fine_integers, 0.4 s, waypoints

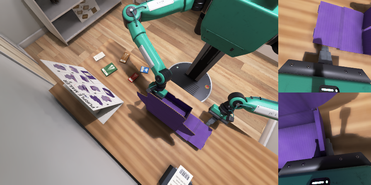R 625 -110 842, 40 9 -91, 0 -100 -9, 9. L 531 238 849, 61 0 -79, 0 -100 0, 0. Base. Camera 864 -19 1628, -26 -23 -94, -65 76 -1
62507,-10954,84245,-29846,230,-6172,902,53111,23755,84930,-29729,-39,-10097,0,0,0,0

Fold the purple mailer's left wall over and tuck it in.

62583,-10868,84008,-30372,88,-6464,0,54803,23651,86844,-29738,-30,-10102,0,5,0,-2
